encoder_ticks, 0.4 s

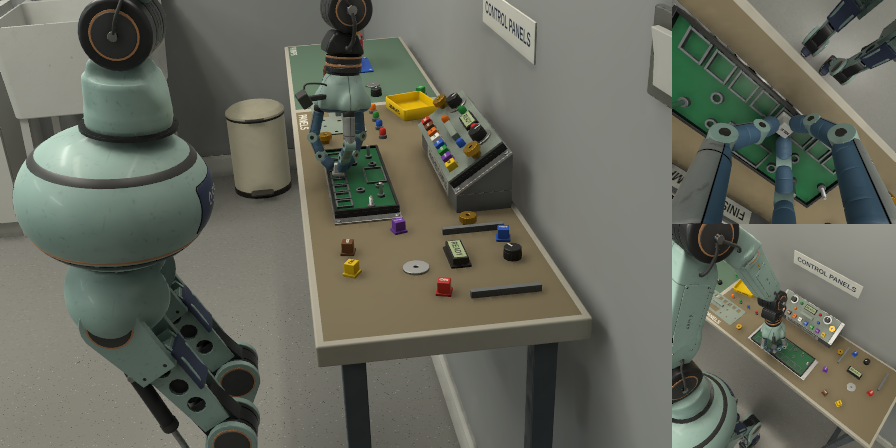R joints 6 20 133 -15 27 -95, 307 -68 36, -12 -12 -99, -21 97 -9, 14, tips 0 -14 145, 14 7 146, -14 8 146. Torso joints 289. Base. Camera 231 -1361 542, 4 90 -43, 99 -8 -7
2118,2274,3557,1878,2360,972,14,0,-14,145,14,7,146,-14,8,146,289,0,0,2048

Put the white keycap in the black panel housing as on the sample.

2189,2250,3613,2101,2250,697,0,0,-8,142,4,3,141,-4,2,140,289,0,0,2048
